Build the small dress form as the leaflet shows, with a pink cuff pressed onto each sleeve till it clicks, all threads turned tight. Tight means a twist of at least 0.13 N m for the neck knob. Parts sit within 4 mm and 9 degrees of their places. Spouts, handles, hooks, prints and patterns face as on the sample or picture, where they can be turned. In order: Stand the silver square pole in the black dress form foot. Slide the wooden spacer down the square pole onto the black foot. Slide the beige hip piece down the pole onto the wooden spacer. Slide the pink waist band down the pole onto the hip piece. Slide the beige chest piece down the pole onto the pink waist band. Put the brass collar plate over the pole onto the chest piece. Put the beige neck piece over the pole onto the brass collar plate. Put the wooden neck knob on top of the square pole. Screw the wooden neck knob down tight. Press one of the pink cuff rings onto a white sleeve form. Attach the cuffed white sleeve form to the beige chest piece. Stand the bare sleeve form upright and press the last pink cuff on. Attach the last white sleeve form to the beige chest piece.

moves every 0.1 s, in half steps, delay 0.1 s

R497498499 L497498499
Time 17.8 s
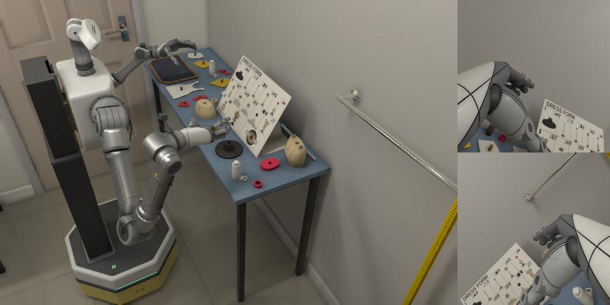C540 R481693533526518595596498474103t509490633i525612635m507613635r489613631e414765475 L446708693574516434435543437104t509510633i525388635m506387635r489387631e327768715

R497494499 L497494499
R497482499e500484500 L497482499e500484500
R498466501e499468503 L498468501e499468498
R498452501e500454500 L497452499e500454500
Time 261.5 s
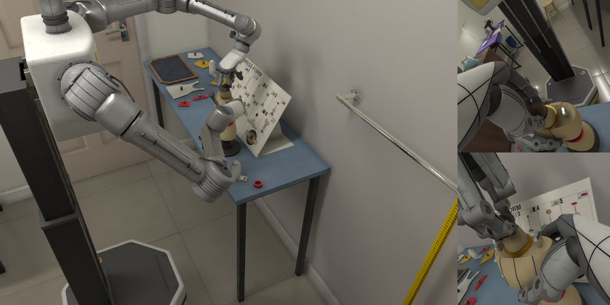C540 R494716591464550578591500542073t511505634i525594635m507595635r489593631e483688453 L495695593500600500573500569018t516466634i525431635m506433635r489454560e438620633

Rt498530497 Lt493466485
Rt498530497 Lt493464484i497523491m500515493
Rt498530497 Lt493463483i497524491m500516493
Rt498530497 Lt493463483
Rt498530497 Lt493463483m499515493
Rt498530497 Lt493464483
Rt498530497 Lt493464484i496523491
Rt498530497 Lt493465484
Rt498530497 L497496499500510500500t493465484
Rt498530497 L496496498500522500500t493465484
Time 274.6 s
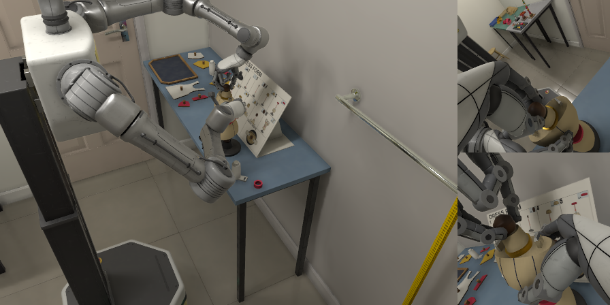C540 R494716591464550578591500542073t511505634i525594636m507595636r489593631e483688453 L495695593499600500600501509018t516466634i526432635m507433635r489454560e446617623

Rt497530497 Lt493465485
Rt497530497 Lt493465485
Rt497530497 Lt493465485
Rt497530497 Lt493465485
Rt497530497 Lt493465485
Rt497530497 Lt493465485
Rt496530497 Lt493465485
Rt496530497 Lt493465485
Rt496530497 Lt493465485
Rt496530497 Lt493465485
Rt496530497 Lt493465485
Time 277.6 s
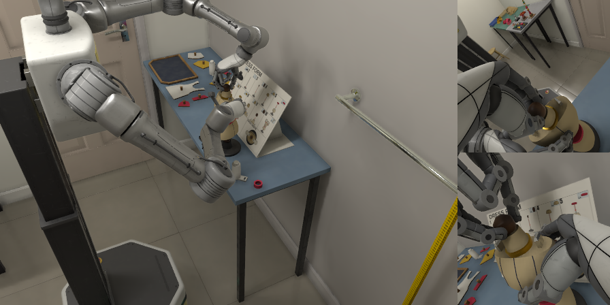C540 R494716591464550578591500542073t511505634i525594636m507595635r489593631e483688453 L495695593499600500600501509018t516466634i526432635m507433635r489454560e446617623

Rt496530497 Lt494465485
Rt496530497 Lt494465485
Rt496530497r501495500 Lt494465485
Rt496530497 Lt494465485
Rt496530497 Lt494465485
Rt496530497 Lt494465485
Rt496530497r500495500 Lt494465485
Rt496530497 Lt494465485
Rt496530497 Lt494465485
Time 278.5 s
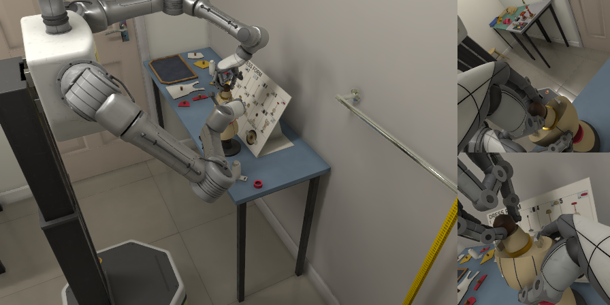C540 R494716591463550578591500542073t511505634i526594636m507595635r490593631e483688453 L495695593499600500600501509018t516466634i526432635m507433635r489454560e446617623

Rt496530497 Lt494465485
Rt496530497 Lt494465485
Rt496530497 Lt494465485
Rt497530497 Lt494465485
Rt497530497 Lt494465485
Rt497530497 Lt494465485
Rt497530497 Lt494465485
Rt497530497 Lt494465485
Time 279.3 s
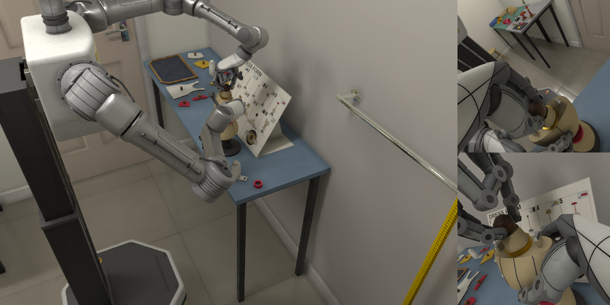C540 R494716591464550578591500542073t511505634i526594636m507595635r489593631e483688453 L495695593499600500600501509018t516466634i526432635m507433635r489454560e446617623

Rt497530497 Lt494465485
Rt497530497 Lt494466485
Rt497530497 Lt494466485
Rt497530497 Lt494465485
Rt497530497 Lt494465485
Rt497530497 Lt494465485
Rt497530497 Lt494465485
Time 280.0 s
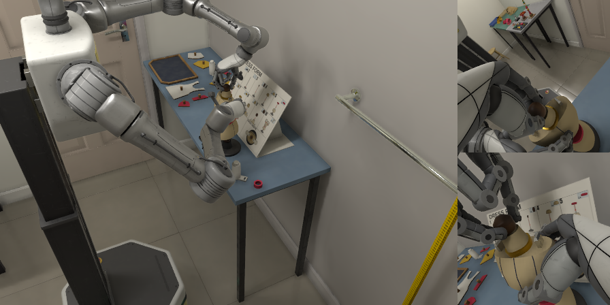C540 R494716591464550578591500542073t511505634i526594636m507595635r489593631e483688453 L495695593499600500600501509018t516466634i526432635m507433635r489454560e446617623

Rt497530497 Lt494465485
Rt497531497 Lt494465485
Rt497531497 Lt494465485
Rt497530497 Lt494465485
Rt497530497 Lt494465485
Rt497530497 Lt494466485
Rt497531497 Lt494466485
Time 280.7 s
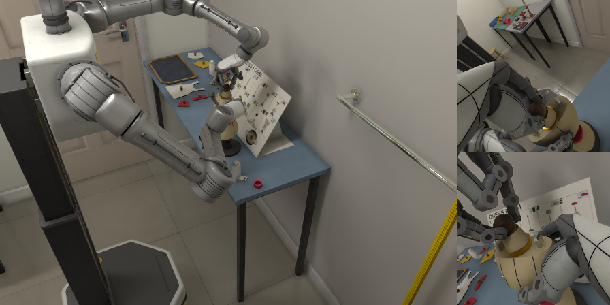C540 R494716591464550578591500542073t511505634i526594636m507595635r489593631e483688453 L495695593499600500600501509018t516466634i526432635m507433635r489454560e446617623

Rt497531497 Lt494465485
Rt497530497 Lt494465485
Rt497530497 Lt494465485
Rt497531497 Lt494466485
Rt497531497 Lt494466485
Rt497531497 Lt494465485
Rt497530497 Lt494465485
Rt497530497 Lt494466485
Rt497531497 Lt494466485
Rt497531497 Lt494466485
Rt497531497 Lt494465485
Rt497531497 Lt494465485
Rt497531497 Lt494466485
Rt497531497 Lt494466485
Rt497531497 Lt494466485
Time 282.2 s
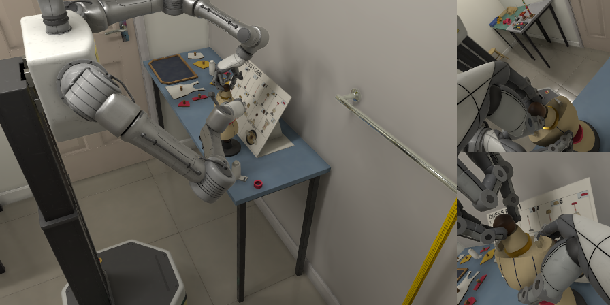C540 R494716591463550578591500542073t511505634i526594636m507595635r489593631e483688453 L495695593499600500600501509018t516466634i526432635m507433635r489454560e446617623

Rt497531497 Lt494466485
Rt497531497 Lt494466485
Rt497531497 Lt494466485
Rt497531497 Lt494466485
Rt497531497 Lt494466485
Rt497531497 Lt494466485
Rt497531497 Lt494466485
Rt497531497 Lt494466485
Rt497531497 Lt494466485
Rt497531497 Lt494466485
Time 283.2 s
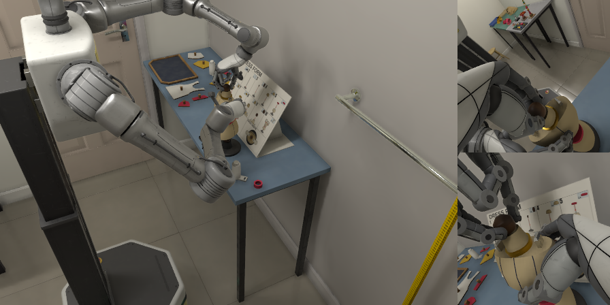C540 R494716591464550578591500542073t511505634i526594636m507595635r489593631e483688453 L495695593499600500600501509018t516467634i526432635m507433635r489454560e446617623

Rt497531497 Lt494466485
Rt497531497 Lt494466485
Rt497531497 Lt494466485
Rt497531497 Lt494466485
Rt498531497 Lt494466485
Rt498531497 Lt494466485
Rt498531497 Lt494466485
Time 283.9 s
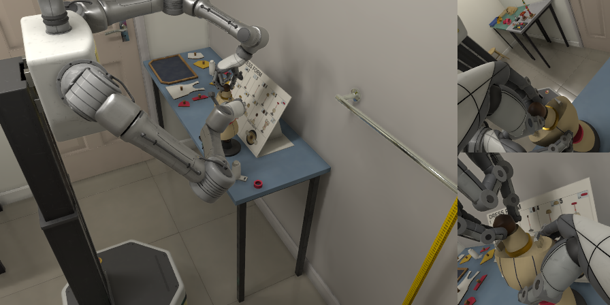C540 R494716591463550578591500542073t511505634i526594636m507595635r489593631e483688453 L495695593499600500600501509018t516467634i526432635m507433635r489454560e446617623

Rt498531497 Lt494466485i496525489
Rt498531497 Lt494466485
Rt498531497 Lt494466485
Rt498531497 Lt494466486m499514494
Rt498531497 Lt494467486
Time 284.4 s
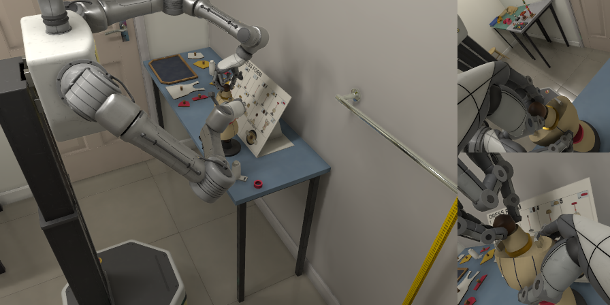C540 R494716591463550578591500542073t511505634i526594636m507595635r489594631e483688453 L495695592499600500600501510017t516466634i530433635m508433634r489454560e446617623

Rt498531497 Lt494467487
Rt498531497 Lt494468487i492523490m499513494
Rt498531497 Lt495468487
Rt498531497 Lt495467487
Rt498531497 Lt495467487m499514494
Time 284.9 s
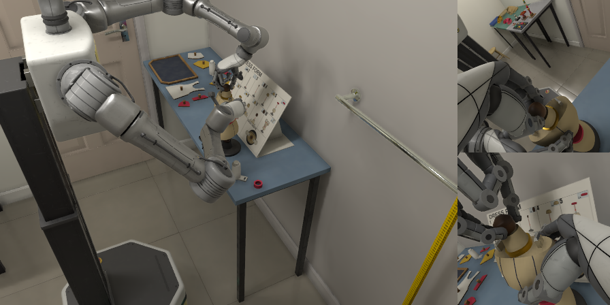C540 R494716591463550578591500542073t511505634i526594636m507595635r489594631e483688453 L495695593499600500600501510018t516467634i528432635m507433634r489454560e446617623

Rt498531497 Lt495466486
Rt498531497 Lt495466486
Rt498531497 Lt495466485
Rt498531497 Lt496466485i494524489m500514493
Rt498531497 Lt496466485
Rt498531497 Lt496465485
Rt498531497 Lt496462483i497525489m499515493
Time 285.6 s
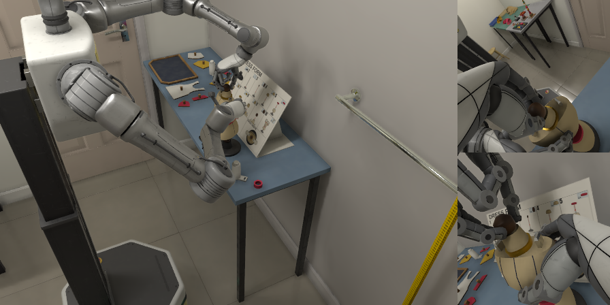C540 R494716591464550578591500542073t511505634i526594635m507595635r489594631e483688453 L495695593499600500600501509019t516467634i524432635m507433634r489454560e446617623

Rt498531497 Lt497461483
Rt498531497r500495500 Lt496461483i498526489
Rt498531497 Lt496461483m499516493
Rt498531497 Lt496461483
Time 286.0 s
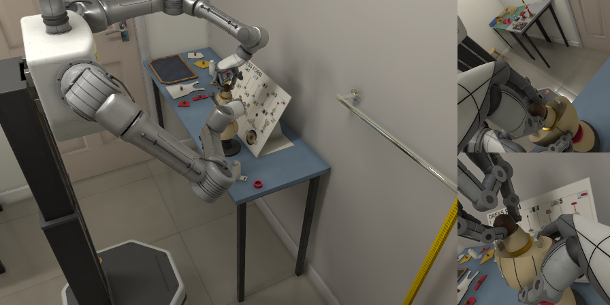C540 R494716591463550578591500542073t511505634i526594636m507595635r489594631e483688453 L495695592499600500600501509017t516467634i528433635m507433634r489454560e446617623

Rt498531497 Lt496463483i492525488m499515493
Rt498531497 Lt496465485i491524489
Rt498531497 Lt496467486m499514493
Rt498531497 Lt496468487i490522490m499514494
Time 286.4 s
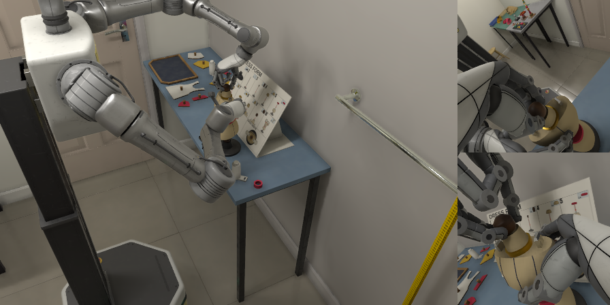C540 R494716591463550578591500542073t511505634i526594636m507595635r489593631e483688453 L495695592499600500600501509016t516467634i532436634m507433634r489454560e446617623

Rt498531497 Lt496468487m499513494
Rt498531497 Lt496469488i490520491
Rt498531497 Lt496469488m500513494
Rt498531497 Lt496468488i493521491
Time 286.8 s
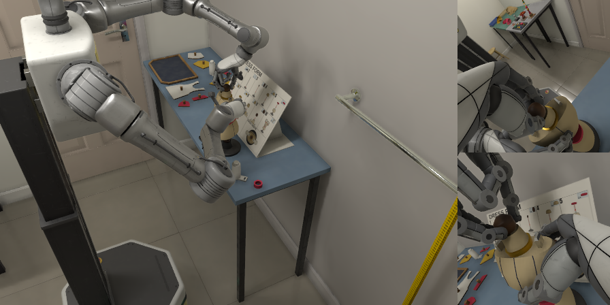C540 R494716591463550578591500542073t511505634i525594635m507595635r489593631e483688453 L495695593499600500600501509018t516467634i527433635m506433634r489454560e446617623

Rt498531497 Lt496466486m500514493
Rt498531497 Lt497465485
Rt498531497 Lt497465485m500514494
Rt498531497 Lt497464484i497523490
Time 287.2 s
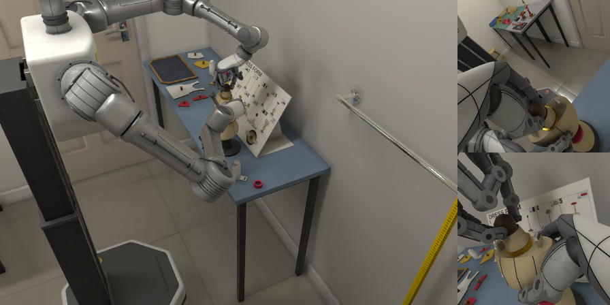C540 R494716591463550578591500542073t511505634i525594635m507595635r489593631e483688453 L495695593499600500600501509018t516467634i525433635m507433634r489454560e446617623

Rt498531497 Lt497463484m500515493
Rt498531497 Lt497463484i496524490
Rt498531497 Lt497464485m499514494
Rt498531497 Lt497465485
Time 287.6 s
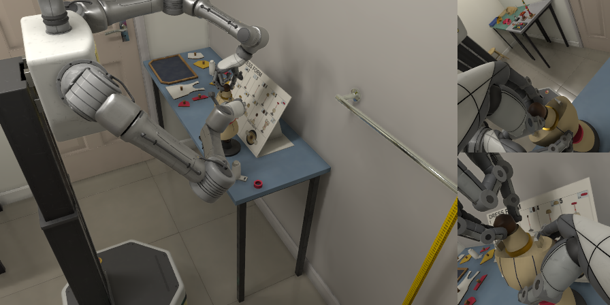C540 R494716591463550578591500542073t511505634i525594636m507595635r489593631e483688453 L495695593499600500600501509018t516467634i527433635m508433635r489454560e446617623

Rt498531497 L498498501499494498500t497466486i495523490m499513494
Rt498531497 L498498501499482498500t497466486
Rt498531497 L498498501500470500500t497466486
Rt498531497 L497498499500464500500t497467486
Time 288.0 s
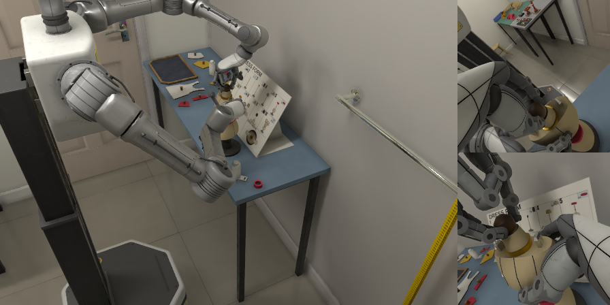C540 R494716591463550578591500542073t511505634i525594636m507595635r489593631e483688453 L495695593500600500598500518018t516467634i528433635m508433635r489454560e446617623

Rt498531497 L497498499500464500500t497467486
Rt498531497 L498496501500462500500t497467486e494500510
Rt498531497 L498496501500462500500t497467487
Rt498531497 L498498501499464498500t497467487
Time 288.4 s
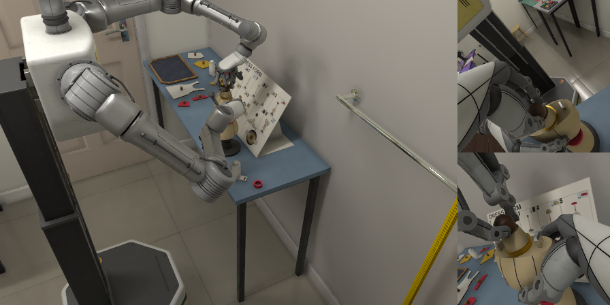C540 R494716591463550578591500542073t511505634i525594636m507595635r489593631e483688453 L495695593499600500591501542018t516467634i528433635m508433635r489454560e444618626

Rt498531497 L497498499499468498500t497467487
Rt498531497 Lt497467487i494522491
Rt498531497 Lt497467487
Rt498531497 L497496499500498500500t497467487
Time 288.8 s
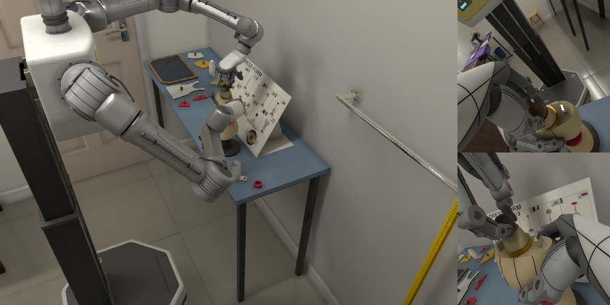C540 R494716591463550578591500542073t511505634i525594636m507595635r489593631e483688453 L495695593499600500582500557018t516467634i528433635m508433635r489454560e441618630

Rt498531497 Lt497467487
Rt498531497 Lt497467487
Rt498531497 L497498499t497467487i495522491
Rt498531497 Lt497467487
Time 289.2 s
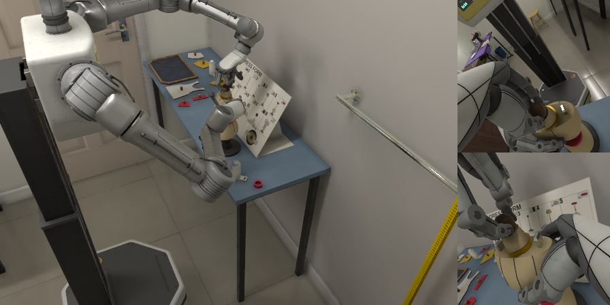C540 R494716591463550578591500542073t511505634i525594636m507595635r489593631e483688453 L495695593499600500582501558018t516467634i527433635m508433635r489454560e441618630

Rt498531497 Lt497467487
Rt498531497 Lt497467487
Rt498531497 Lt498467487
Rt498531497 Lt498467487m499512495
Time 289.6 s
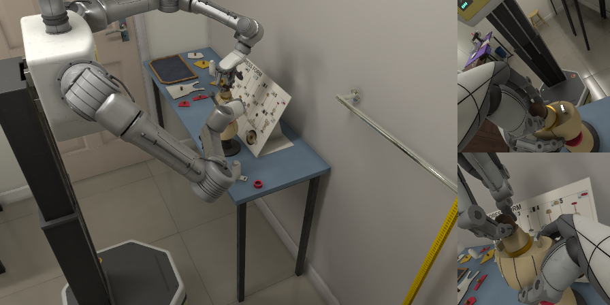C540 R494716591463550578591500542073t511505634i525594636m507595635r489593631e483688453 L495695593499600500582501558018t516467634i528433635m508433635r489454560e441618630

Rt498531497 Lt498467487
Rt498531497 Lt498467487
Rt498531497 Lt498468487m499513494
Rt498531497 Lt498468487
Rt498531497 Lt498467487
